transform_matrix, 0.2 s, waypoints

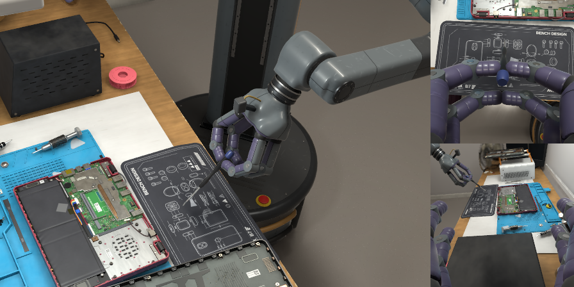R 500 -374 261, 61 73 -29, 74 -66 -9, 151, tips 22 -87 176, 22 87 176, -22 87 176, -22 -87 176. L 664 135 119, 40 -36 -84, -68 -74 -1, 4, tips 22 12 156, 22 -11 156, -22 -6 154, -22 7 154. Camera 1526 309 1039, -70 -17 -70, -31 95 9
right matrix: 0.259 0.745 0.615 0.500 0.161 -0.661 0.733 -0.374 0.952 -0.091 -0.291 0.261; gripper: 0.151; thumb: 0.022 -0.087 0.176; index: 0.022 0.087 0.176; middle: -0.022 0.087 0.176; ring: -0.022 -0.087 0.176
left matrix: 0.618 -0.676 0.403 0.664 -0.573 -0.737 -0.357 0.135 0.538 -0.010 -0.843 0.119; gripper: 0.004; thumb: 0.022 0.012 0.156; index: 0.022 -0.011 0.156; middle: -0.022 -0.006 0.154; ring: -0.022 0.007 0.154

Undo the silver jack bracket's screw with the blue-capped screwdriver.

right matrix: 0.259 0.745 0.615 0.500 0.161 -0.661 0.733 -0.374 0.952 -0.092 -0.291 0.261
left matrix: 0.652 -0.671 0.353 0.691 -0.604 -0.741 -0.293 0.121 0.458 -0.023 -0.889 0.136; gripper: 0.000; thumb: 0.022 -0.002 0.147; index: 0.022 0.011 0.141; middle: -0.022 0.011 0.142; ring: -0.022 -0.011 0.142
